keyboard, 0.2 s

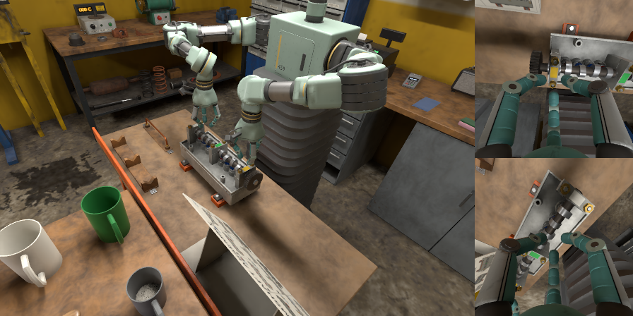R -96 562 861, 0 100 1, 73 0 69, 28, tips 0 -22 147, 19 11 147, -19 11 147. L 62 561 664, 0 100 0, -96 0 27, 28, tips 0 22 147, 19 -11 147, -19 -11 147. Base. Camera 780, 3 65 76, 100 -5 0

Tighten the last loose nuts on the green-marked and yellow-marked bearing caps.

R> d5 r1 s12 q22 L> d3 w3 q23
